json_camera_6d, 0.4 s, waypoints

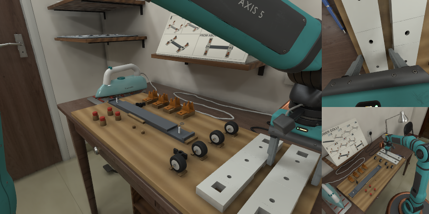R 287 134 409, 2 92 38, -67 -27 69, 74. Camera 1084, -2 -92 -38
{"arm": {"position": [0.287, 0.134, 0.409], "rotation": [-0.738, 0.276, -0.616, -0.674, -0.268, 0.688], "gripper": 0.074}}

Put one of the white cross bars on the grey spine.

{"arm": {"position": [0.287, 0.139, 0.412], "rotation": [-0.738, 0.276, -0.616, -0.674, -0.268, 0.688], "gripper": 0.074}}
